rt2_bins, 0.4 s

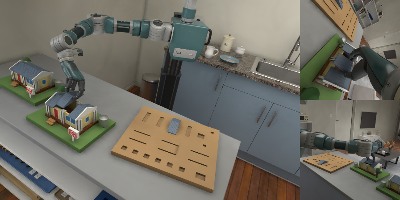R 493 -528 1004, 26 -18 -95, 50 86 -2, 40, tips 15 18 125, 24 73 125, 6 73 125, -10 41 59, -21 40 54. Base. Camera 1323 -265 1538, -85 9 -53, 1 99 15

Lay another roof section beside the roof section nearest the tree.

0 127 127 123 128 128 128 188 128 128 128 128 128 128 128 128 128 128 128 128 128 128 128 128 128 128
